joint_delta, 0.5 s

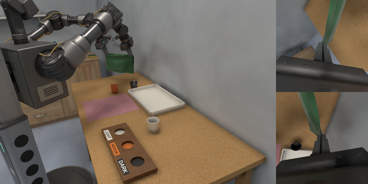R joints 121 4 -127 67 -54 20 61, 722 -102 229, 43 6 -90, 89 12 43, 2. L joints 118 7 -113 72 -72 8 73, 691 121 229, 43 6 -90, -89 -12 -44, 2. Torso joints 644. Base. Camera -339 -1006 526, 71 58 -40, 61 -79 -6

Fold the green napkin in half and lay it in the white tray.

R500503500503501498500503 L500497500498499501500502 B500500489
